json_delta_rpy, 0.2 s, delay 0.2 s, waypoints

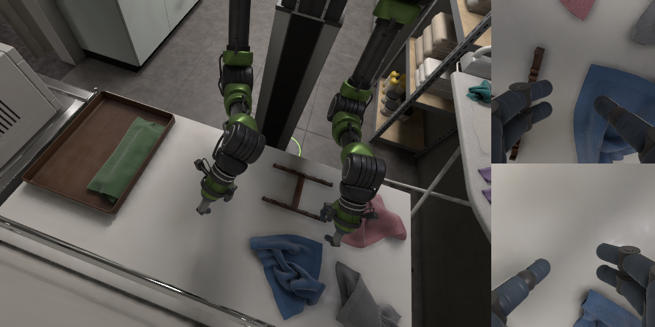R 652 -66 979, 5 -4 -100, -91 40 -6, 44, tips 0 -31 146, 12 30 146, -12 30 146. L 597 263 946, 2 1 -100, 97 24 2, 39, tips 0 29 145, 12 -28 146, -12 -27 146. Base. Camera 862 32 1628, -48 -8 -87, -32 94 9

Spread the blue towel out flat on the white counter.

{"right": {"position": {"x": 24.7, "y": 66.7, "z": -13.1}, "rotation": {"roll": 1.6, "pitch": 2.1, "yaw": 18.9}, "thumb": {"thumb_x": 0.0, "thumb_y": 0.1, "thumb_z": 0.1}, "index": {"index_x": 0.0, "index_y": 0.1, "index_z": 0.0}}, "left": {"position": {"x": 27.8, "y": 3.4, "z": -12.0}, "rotation": {"roll": -0.6, "pitch": 1.3, "yaw": -0.3}, "grip": 0.33, "thumb": {"thumb_x": 0.0, "thumb_y": 2.1, "thumb_z": 0.2}, "index": {"index_x": 0.0, "index_y": -0.1, "index_z": 0.1}, "middle": {"middle_x": 0.0, "middle_y": -1.4, "middle_z": 0.2}}}
